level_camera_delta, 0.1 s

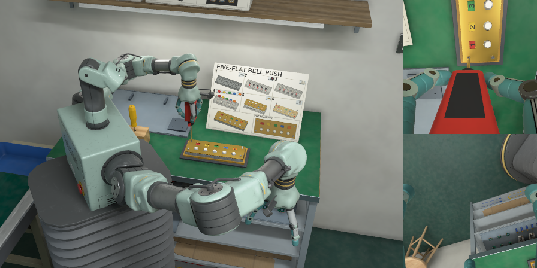R 217 978 896, 0 100 0, -47 0 88, 142, tips 0 -82 147, 71 41 147, -71 41 147. L -43 1088 1579, 3 100 0, 26 -1 -96, 40, tips 0 26 146, 28 -17 146, -22 -13 145. Base. Camera 1254, 0 60 80, 100 0 0

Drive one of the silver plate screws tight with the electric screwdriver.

R500500500 L499503500500501500485t501468482i461527471m530519481 B500500500
